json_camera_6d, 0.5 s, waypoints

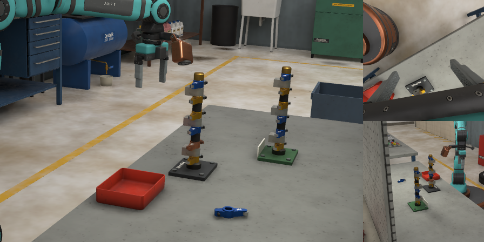R -97 -126 1917, -5 96 27, 58 -19 79, 110. Camera 615, 5 -96 -26
{"arm": {"position": [-0.097, -0.126, 1.917], "rotation": [-0.815, -0.194, 0.546, 0.577, -0.188, 0.794], "gripper": 0.110}}

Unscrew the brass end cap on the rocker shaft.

{"arm": {"position": [-0.079, -0.135, 1.890], "rotation": [-0.837, -0.188, 0.515, 0.545, -0.193, 0.816], "gripper": 0.070}}
